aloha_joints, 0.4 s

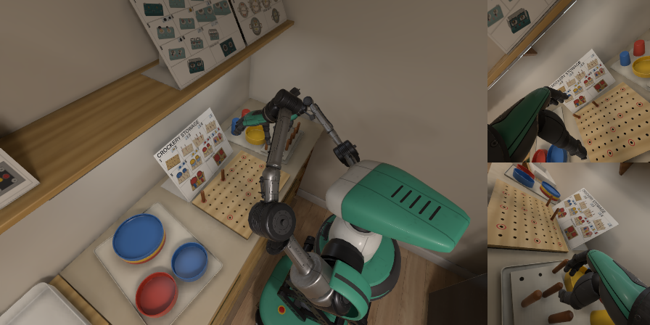R joints 53 58 -9 64 91 -93 -60, 535 -479 1013, 10 12 -99, 63 77 15, 35, tips 15 22 124, 24 72 126, 6 72 125, -10 40 66, -22 39 60. L joints 137 5 -80 64 -91 101 -121, 485 -59 1326, 0 0 -100, -100 0 0, 96, tips 15 12 123, 21 -106 124, 4 -106 125, -13 -107 122, -28 -104 102. Torso joints 247. Base. Camera 190 495 1895, 34 -56 -75, -83 -55 4
[2.396, 0.091, -1.397, 1.125, -1.596, 1.760, -2.107, 1.00, 0.015, 0.012, 0.123, 0.021, -0.106, 0.124, 0.004, -0.106, 0.125, -0.013, -0.107, 0.122, -0.028, -0.104, 0.102, 0.923, 1.020, -0.150, 1.117, 1.596, -1.622, -1.044, 0.37, 0.015, 0.022, 0.124, 0.024, 0.072, 0.126, 0.006, 0.072, 0.125, -0.010, 0.040, 0.066, -0.022, 0.039, 0.060, 0.247, 0.000, 0.000, 0.000]

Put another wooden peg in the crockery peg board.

[2.397, 0.089, -1.398, 1.123, -1.596, 1.760, -2.108, 1.00, 0.015, 0.012, 0.123, 0.021, -0.106, 0.124, 0.004, -0.106, 0.125, -0.013, -0.107, 0.122, -0.028, -0.104, 0.102, 0.906, 1.019, -0.149, 1.111, 1.593, -1.612, -1.059, 0.35, 0.015, 0.024, 0.124, 0.024, 0.069, 0.126, 0.006, 0.070, 0.125, -0.010, 0.040, 0.067, -0.021, 0.039, 0.060, 0.247, 0.000, 0.000, 0.000]
